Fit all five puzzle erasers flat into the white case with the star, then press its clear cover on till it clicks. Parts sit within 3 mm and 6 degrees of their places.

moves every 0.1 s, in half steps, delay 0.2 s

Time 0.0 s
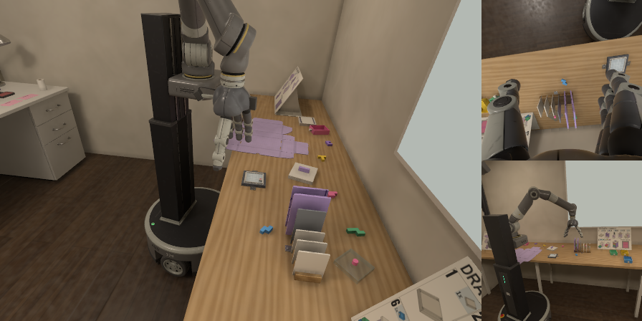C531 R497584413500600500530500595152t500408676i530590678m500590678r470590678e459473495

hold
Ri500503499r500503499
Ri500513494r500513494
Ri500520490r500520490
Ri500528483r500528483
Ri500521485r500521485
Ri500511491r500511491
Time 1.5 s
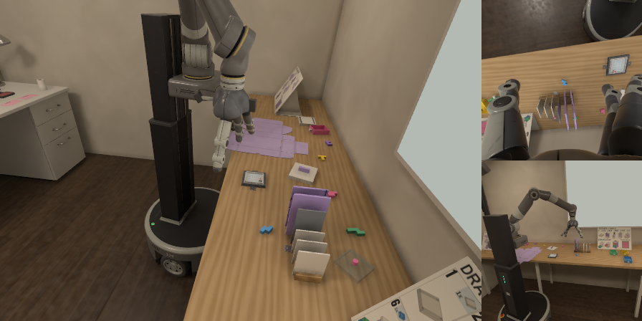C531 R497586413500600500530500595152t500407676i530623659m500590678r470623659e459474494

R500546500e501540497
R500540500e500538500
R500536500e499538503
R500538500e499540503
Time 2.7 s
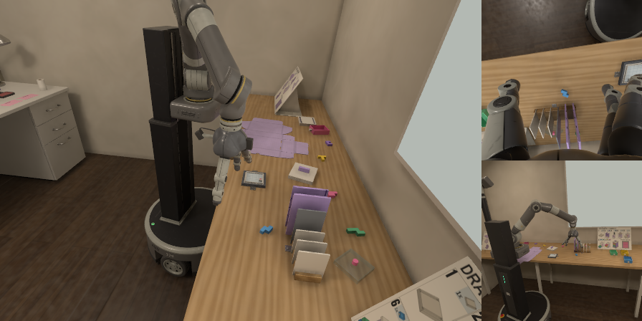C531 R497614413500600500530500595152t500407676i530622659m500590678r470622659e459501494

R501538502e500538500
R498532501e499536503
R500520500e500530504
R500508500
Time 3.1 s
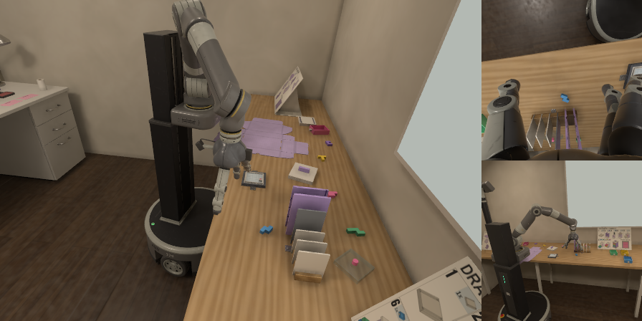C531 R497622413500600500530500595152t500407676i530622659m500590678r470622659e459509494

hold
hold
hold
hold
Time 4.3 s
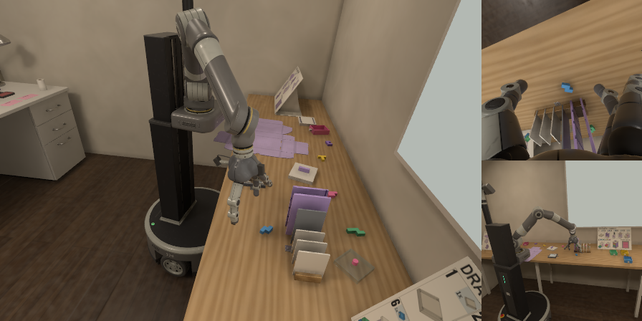C531 R516637412515598490554500584123t500424676i530621660m500570678r470621660e463517491

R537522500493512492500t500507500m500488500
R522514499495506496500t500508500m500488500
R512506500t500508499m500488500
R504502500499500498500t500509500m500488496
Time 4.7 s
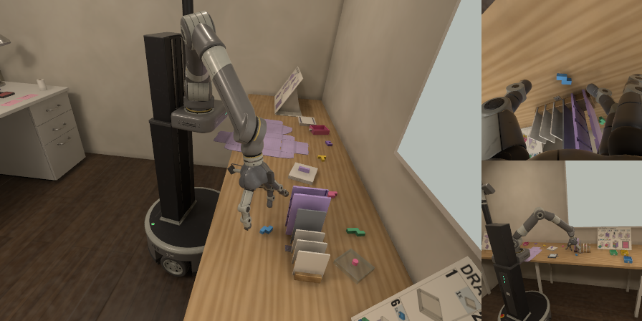C531 R524642411519597485562500579104t500431676i530621660m500558678r470621660e466518490

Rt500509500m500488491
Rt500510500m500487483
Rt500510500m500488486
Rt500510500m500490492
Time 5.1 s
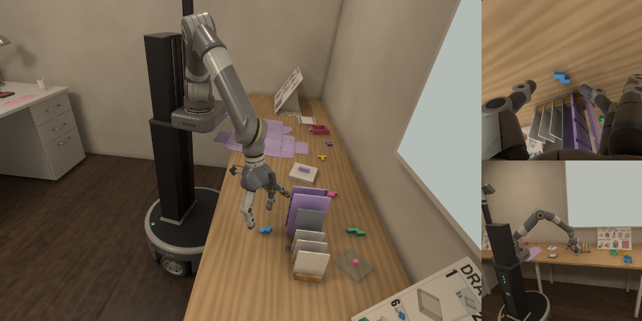C531 R526642411520597484562500578078t500440676i530621660m500541672r470621660e467519490

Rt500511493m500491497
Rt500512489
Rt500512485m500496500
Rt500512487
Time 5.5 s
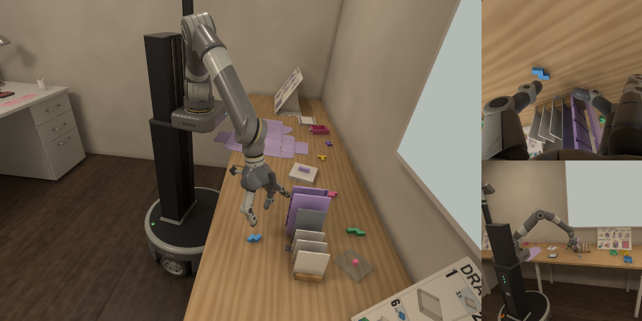C531 R525642411520597484562500578052t500453673i530621660m500528660r470621660e467519490

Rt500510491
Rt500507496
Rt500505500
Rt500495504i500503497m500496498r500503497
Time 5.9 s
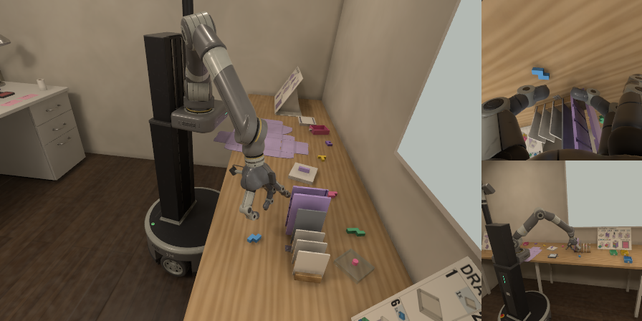C531 R525642411520597484562500578035t500468657i530621660m500526660r470621660e467519490

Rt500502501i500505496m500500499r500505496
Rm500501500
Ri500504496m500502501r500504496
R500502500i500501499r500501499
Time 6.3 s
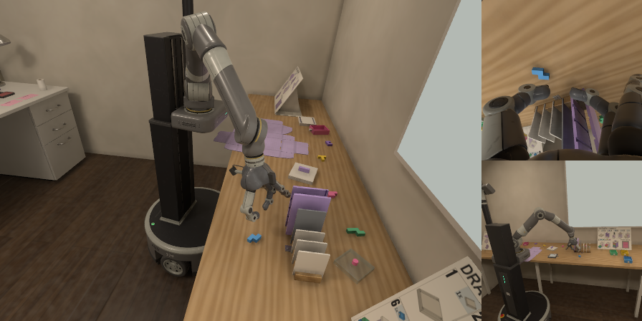C531 R525642411520597484562500578032t500469659i530622659m500524659r470622659e467519490

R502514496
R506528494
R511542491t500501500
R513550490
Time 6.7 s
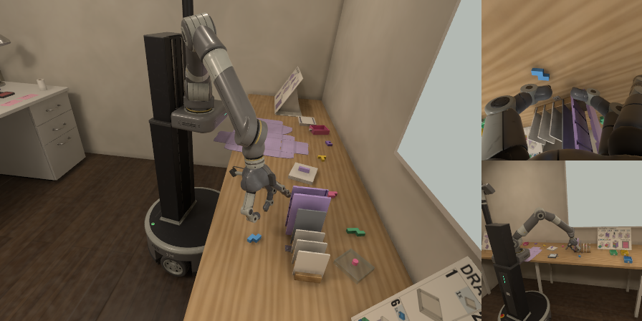C531 R526644410520597484562500578031t500471658i530625657m500526660r470625657e467520489

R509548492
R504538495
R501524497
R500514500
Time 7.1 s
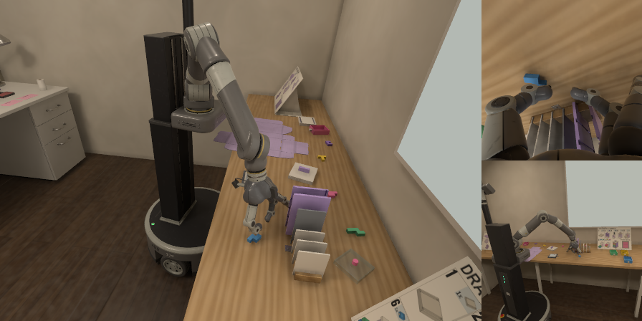C531 R528655409520597484562500578031t500472658i530625657m500526660r470625657e470526484

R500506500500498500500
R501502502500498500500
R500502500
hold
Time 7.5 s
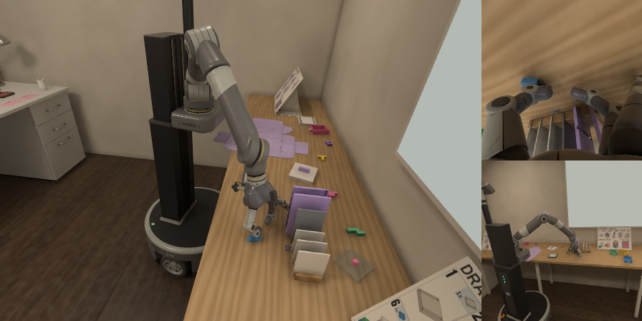C531 R528657408520597484562500579030t500472658i530625657m500526660r470625657e471528482

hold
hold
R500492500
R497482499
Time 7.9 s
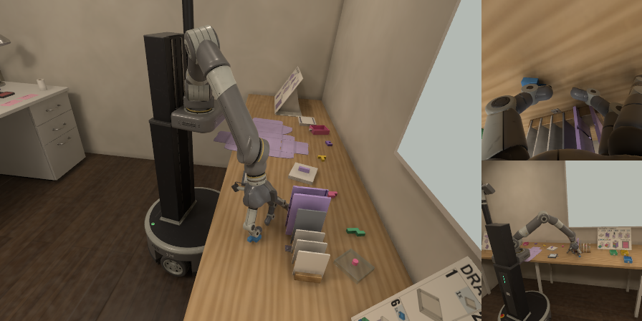C531 R528657408520597484562500579030t500473658i530625657m500526660r470625657e471528483

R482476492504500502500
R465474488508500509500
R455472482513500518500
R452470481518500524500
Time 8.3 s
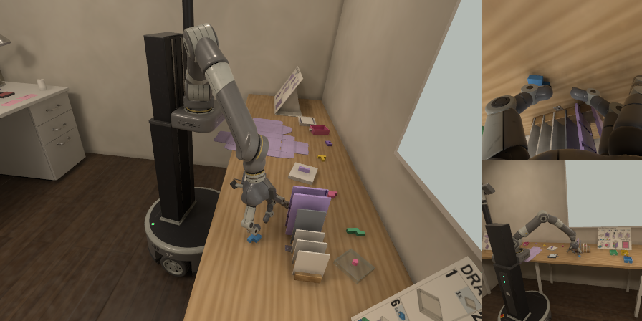C531 R525653407518597486562500579030t500472658i530625657m500526660r470625657e469527483

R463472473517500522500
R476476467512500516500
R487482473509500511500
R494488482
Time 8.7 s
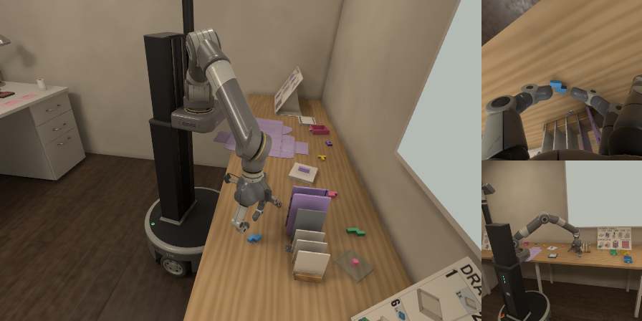C531 R516647402504600497561500579030t500472658i530625657m500526660r470625657e472530481

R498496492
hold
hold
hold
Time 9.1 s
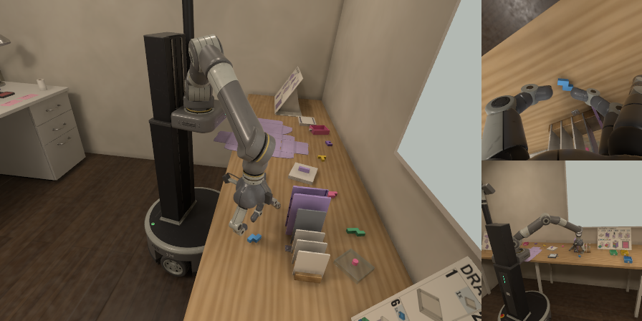C531 R515645399501600500561499579030t500472658i530625657m500526660r470625657e474534479

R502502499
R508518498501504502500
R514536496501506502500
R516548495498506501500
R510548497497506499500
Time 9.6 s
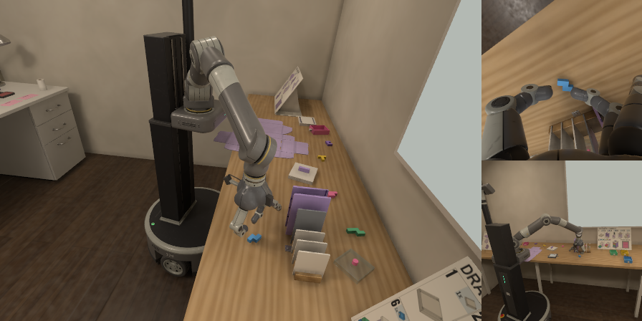C531 R516647399500600501563500578030t500472658i530625657m500526660r470625657e475535479

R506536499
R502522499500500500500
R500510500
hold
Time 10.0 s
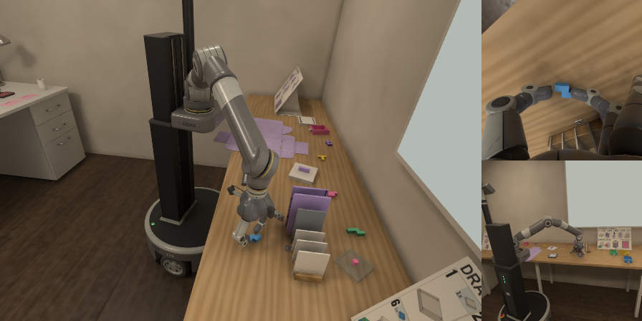C531 R518657398500600500565500576030t500472658i530625657m500526660r470625657e478541476

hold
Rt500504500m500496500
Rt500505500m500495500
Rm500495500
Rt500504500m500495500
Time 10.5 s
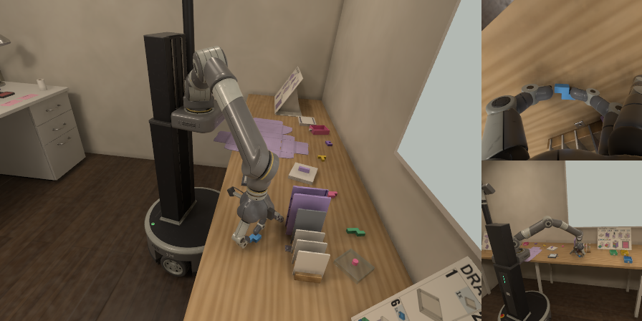C531 R518657398500600500565500576027t500474658i530625657m500524660r470625657e478542476

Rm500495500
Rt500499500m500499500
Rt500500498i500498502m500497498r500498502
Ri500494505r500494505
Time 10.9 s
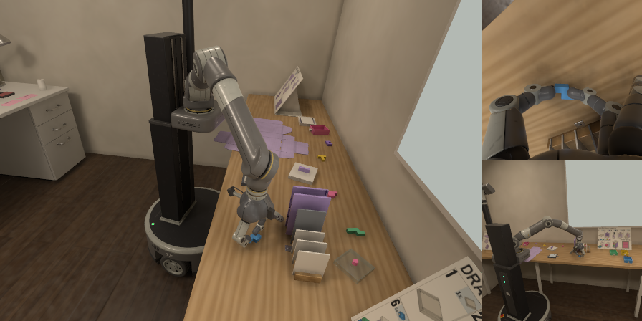C531 R518657398500600500565500576020t500477659i530625657m500520661r470625657e478542476

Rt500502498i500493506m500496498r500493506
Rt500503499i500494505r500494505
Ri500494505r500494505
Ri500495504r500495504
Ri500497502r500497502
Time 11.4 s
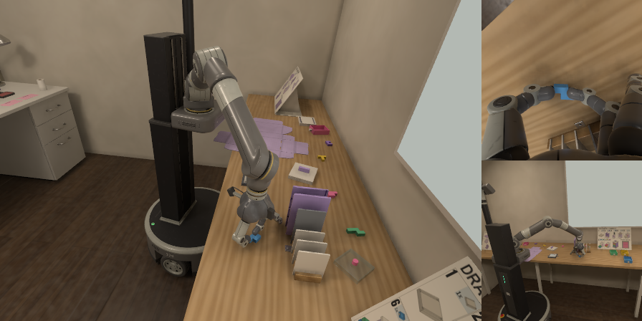C531 R518657398500600500565500576020t500476657i530618663m500519660r470618663e478542476

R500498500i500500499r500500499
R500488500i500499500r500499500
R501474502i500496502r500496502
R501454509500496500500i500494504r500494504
